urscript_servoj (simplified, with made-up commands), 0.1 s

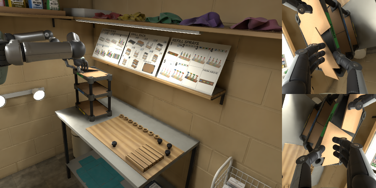R joints 90 16 -84 85 -68 -24 126, 682 43 1213, 52 26 -81, 73 36 58, 20, tips 0 -20 145, 23 18 146, 0 18 146, -23 18 147. L joints 81 48 -73 88 -62 -4 85, 706 194 1212, 46 -42 -78, -59 51 -62, 20, tips 0 20 145, 23 -18 147, 0 -18 146, -23 -18 146. Torso joints 927. Base. Camera -154 -1239 1619, 72 59 -37, 65 -76 6
right: servoj([1.5660, 0.2833, -1.4609, 1.4887, -1.1835, -0.4200, 2.1998])
right: rq_move(215)
right: set_thumb([0.000, -0.020, 0.145])
right: set_index([0.023, 0.018, 0.146])
right: set_middle([0.000, 0.018, 0.146])
right: set_ring([-0.023, 0.018, 0.147])
left: servoj([1.4121, 0.8435, -1.2691, 1.5409, -1.0737, -0.0637, 1.4863])
left: rq_move(215)
left: set_thumb([0.000, 0.020, 0.145])
left: set_index([0.023, -0.018, 0.147])
left: set_middle([0.000, -0.018, 0.146])
left: set_ring([-0.023, -0.018, 0.146])
set_torso([0.927])
set_base([0.000, 0.000, 0.0000])

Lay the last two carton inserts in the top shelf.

left: servoj([1.3204, 0.9272, -1.2263, 1.6531, -0.9232, -0.1170, 1.5243])
left: rq_move(216)
left: set_index([0.023, -0.018, 0.146])
set_base([0.000, 0.000, -0.0003])
